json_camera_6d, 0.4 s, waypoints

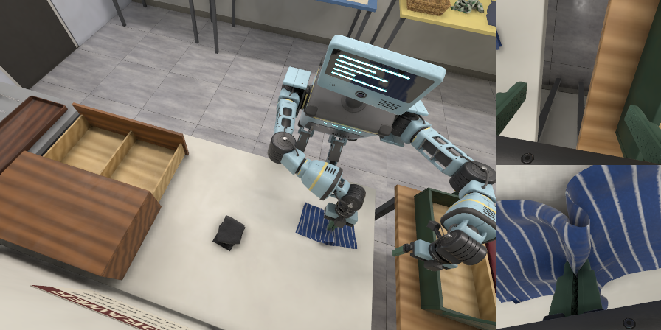R 342 257 957, -12 69 71, 95 30 -13, 3. L 577 332 816, -6 51 86, 93 33 -14, 110. Base. Camera 969, 5 -51 -86
{"right": {"position": [0.342, 0.257, 0.957], "rotation": [0.300, -0.656, 0.692, 0.946, 0.296, -0.130], "gripper": 0.003}, "left": {"position": [0.577, 0.332, 0.816], "rotation": [0.355, -0.791, 0.498, 0.933, 0.332, -0.138], "gripper": 0.110}, "base": [0.000, 0.000, 0.000]}

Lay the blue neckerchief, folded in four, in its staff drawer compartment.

{"right": {"position": [0.337, 0.172, 0.832], "rotation": [0.298, -0.640, 0.708, 0.923, 0.383, -0.042], "gripper": 0.000}, "left": {"position": [0.577, 0.332, 0.816], "rotation": [0.353, -0.792, 0.498, 0.934, 0.331, -0.136], "gripper": 0.110}, "base": [0.000, 0.000, 0.000]}
